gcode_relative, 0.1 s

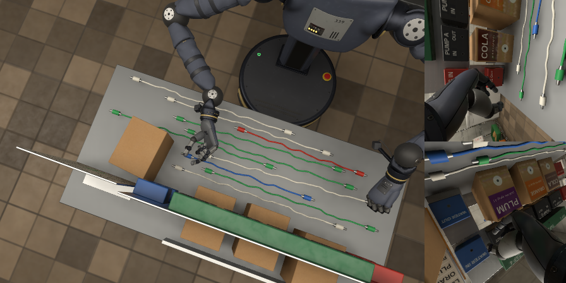R 639 -273 199, 89 -38 25, 45 78 -43, 12, tips 15 28 124, 15 66 126, 6 43 74, -10 40 66, -21 39 59. L 571 372 174, 30 53 -79, -84 55 4, 12, tips 15 -27 124, 15 -66 126, 6 -44 74, -10 -41 66, -22 -39 59. Base. Camera 735 -137 1345, -15 -7 -99, -34 94 -2

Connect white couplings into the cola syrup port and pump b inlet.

T1 G91 G1 X4.8 Y-11.9 Z-9.8 A5.3 B2.0 C-5.4 S13.9
T2 G91 G1 X10.8 Y1.6 Z-4.1 A1.7 B-1.2 C1.3 S14.3
